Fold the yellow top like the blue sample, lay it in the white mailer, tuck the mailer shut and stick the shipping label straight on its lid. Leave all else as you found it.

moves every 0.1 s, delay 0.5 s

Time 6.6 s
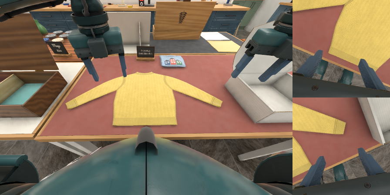C549 R583553315500600500596500472071e618494249 L465552315500600500596500528078e395511292 E500549

R500516508501509500500 L457512507500490500500
R500518507501508500494 L458515507500491501493
R500520507500508500500 L461520508500491501500
R501521507500509500495 L464525508500491500494
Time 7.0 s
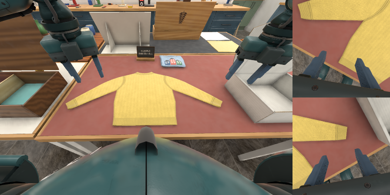C549 R583559320500600499592500461058e616493254 L446555318500600500592500540063e383517282 E500549

R501522507500509500500 L467529507500492500500
R501522505500508500497 L470530506500492501495
R501520504500507500500 L474528506500493501500e493509487
R501517503501505500500 L479524505501495500500e495505489
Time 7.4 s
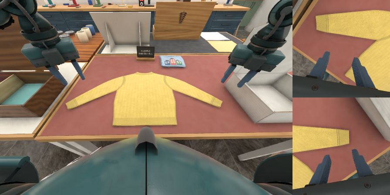C549 R583567323500600500586500449046e615493258 L428562321500600500585500553049e374524272 E500549

R500512502501504500500 L485518504501496500500
R500508501500503500500 L490513502500497500500
R500504501 L495507501
hold
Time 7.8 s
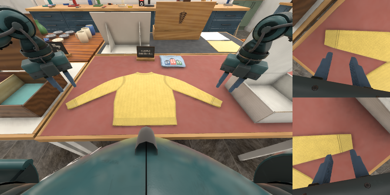C549 R584576326500600499579499439038e614495262 L415574323500600499578501562038e370529265 E500549

R500500500
hold
hold
hold
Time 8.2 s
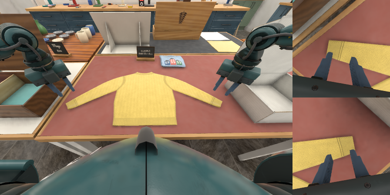C549 R584580326500600500577499436038e614495264 L411580324500600500575500566038e369531263 E500549

R501502499 L500502499
R502505498 L500504497
R503508496500500501500 L501507495
R503510495 L501510494
R503514496 L501514494
R503516497 L500517495
R502515498 L500516497
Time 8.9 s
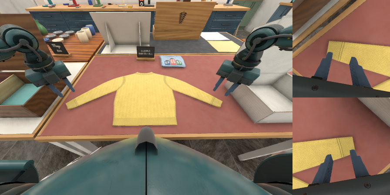C549 R584581326500600500577500436038e614496264 L411581324500600500575500566038e369531262 E500549

R501513499 L500513498
R501511500 L500510499
R501507500 L500507500
R500503500
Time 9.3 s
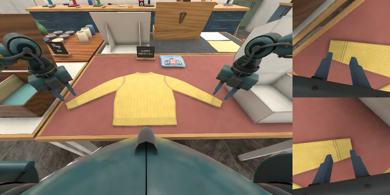C549 R586587324500600500577500436038e616498264 L411587322500600500575500566038e368533261 E500549

R500501500 L500501500
hold
hold
R500501500 L500501500
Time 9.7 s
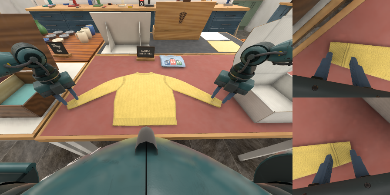C549 R586591324500600500577500436038e616500265 L411591321500600500575500566038e368534260 E500549

R500502500 L500502500
R500502500 L500503500
R500503500 L500503500
R500503500 L500503500
R500503500 L500503500
R500503500 L500503500
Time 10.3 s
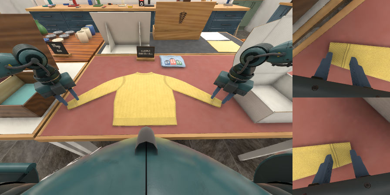C549 R586592324500600500577500436038e616500265 L411592321500600500575500566038e368534260 E500549

R500503500 L500503500
R500502500 L500502500
hold
hold
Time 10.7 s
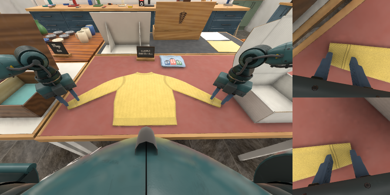C549 R586593324500600500577500436038e616500266 L411593321500600500575500566038e368534260 E500549

hold
R500502500 L500502501
R500503500 L500503501
R500503500 L500503500
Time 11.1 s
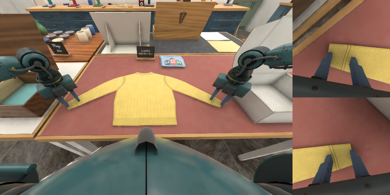C549 R586594324500600500577500436038e616501266 L411594321500600500575500566038e368535260 E500549

R500503500500501500497 L500503499
R500503500 L500503500500500500497
R500503500 L500504500500500500496
R500504500
hold
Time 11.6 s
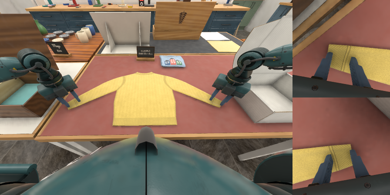C549 R586595324500600500577500436038e616501267 L411595321500600500575500566038e368535260 E500549

R500503500 L500504500500500500500
hold
L500503500
L500503500500500500503
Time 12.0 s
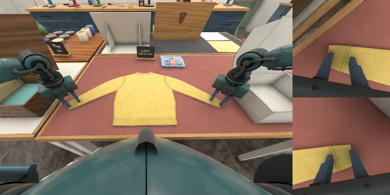C549 R586596324500600500576500435035e616501267 L411596321500600500575500566034e368535261 E500549

hold
hold
R500502500 L500503500500500500497
hold
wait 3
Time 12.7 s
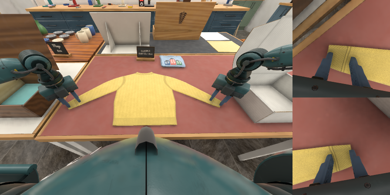C549 R586596324500600500576500435035e616501267 L411596321500600501576500566037e368535261 E500549

R500503500500500500495 L500503500500500499496
hold
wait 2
R499503500500500500494 L500503500499500500494
hold
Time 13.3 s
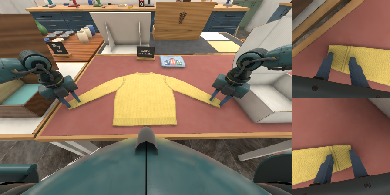C549 R586596324500600500576500435035e616501267 L411596321499600501576500566031e368535261 E500549

hold
R500503500500500501500
R500503500500500501495 L501503500500500500495
hold
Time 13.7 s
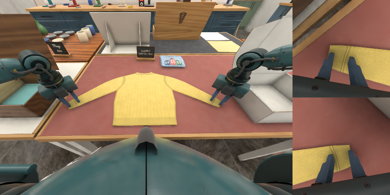C549 R586596324500600500576500435025e615501267 L411596321500600500575500566025e368535261 E500549

hold
hold
R499503500500500500494 L500504500500500499494
hold
L500503500500500500500
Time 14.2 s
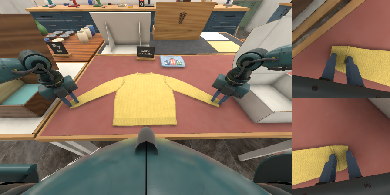C549 R586596324500600500576500436021e616501267 L411596321499600500575500566021e368535261 E500549

hold
R500503500500500501494 L500503500500500500495
hold
hold
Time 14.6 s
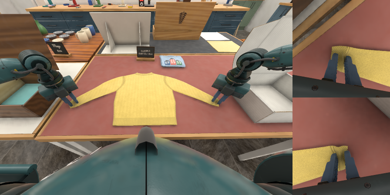C549 R586596324500600500576500436016e615501267 L411596321500600500575500566016e368535261 E500549

hold
R500503500500500500497 L501503500500500500497
L500503500500500500497
hold
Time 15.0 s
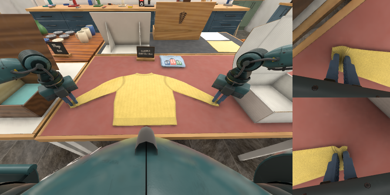C549 R586596324500600501576501436010e616501267 L411596321500600501575500566011e368535261 E500549

hold
L500503500499500500495
hold
L500504500
hold
L500503500
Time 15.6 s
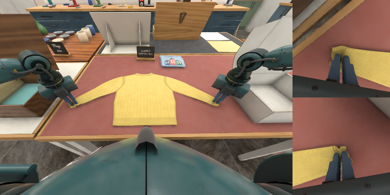C549 R586596324500600501576501436006e616501267 L411596321500600501576500566007e368535260 E500549

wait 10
R500504500 L500504500
hold
R500503500 L500503500
hold
hold
hold
hold
hold
hold
hold
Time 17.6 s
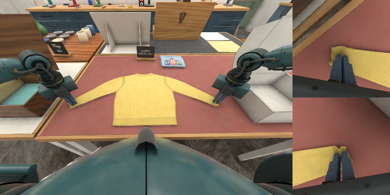C549 R586596324500600501576501436006e616501267 L411596321500600500576500566002e368535261 E500549

hold
hold
hold
L500504500
hold
L500503500
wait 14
L500504500
hold
L500503500
R500504500
hold
R500503500
hold
hold
hold
L502498500500501500500
L504494499500502500500
L507489498501504501500
L509484498501505501500
L512479499501506501500
L516476499501508502500
L518476498501510503500
L519476498501511503500
L521478497501511503500
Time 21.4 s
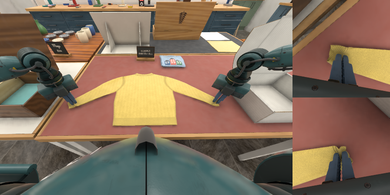C549 R586596324500600501576501436006e616501267 L413592321499600501578500562002e368534261 E500549

L522479497501512503500
L523481497501513503500
L524482498502513504500
L526484497501514504500e513486519
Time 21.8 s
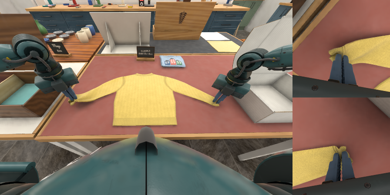C549 R586596324500600501576501436006e616501267 L420582320496600503586502552002e370531266 E500549

L526486497501514504500e515485519
L527490497501514505500e516486520
L528492497501515505500
L528493497500515505500
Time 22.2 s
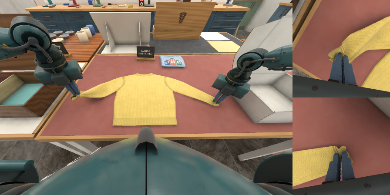C549 R586596324500600501576501436006e616501267 L429573319492599507593505536002e374527273 E500549

L528494496500515505500
L528496497500515505500
L528498497500515505500
L528501497500515505500
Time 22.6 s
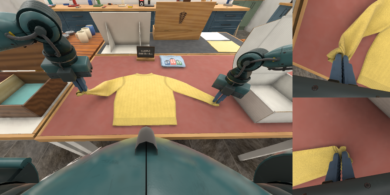C549 R586595324500600501576501436006e616501267 L440568317487599511598512515002e381521282 E500549

L528503496500515506500e528485517
L527506497499514506500e530481514
L528508497499514506500e531487515
L528510497499514506500e533496517
